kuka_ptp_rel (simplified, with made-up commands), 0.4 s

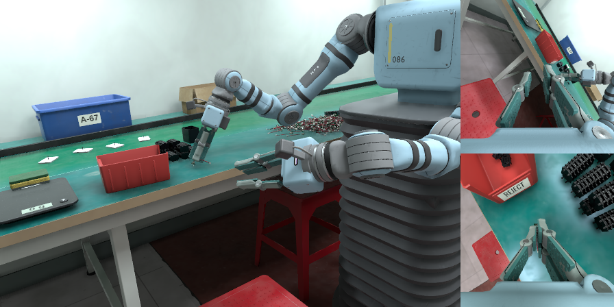R joints 28 31 98 24 -97 -143, 500 -391 784, 46 -13 -88, -54 -83 -16, 1. L joints 39 -7 65 61 -70 163, 567 -40 833, 37 -88 -28, -50 -45 74, 22. Torso joints 208. Camera 920 484 1068, -50 -82 -29, -84 54 -8

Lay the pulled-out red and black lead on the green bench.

R: PTP_REL {A1 0.08, A2 0.03, A3 -0.02, A4 0.04, A5 -0.09, A6 -0.02}
R: GRIP(26.0)
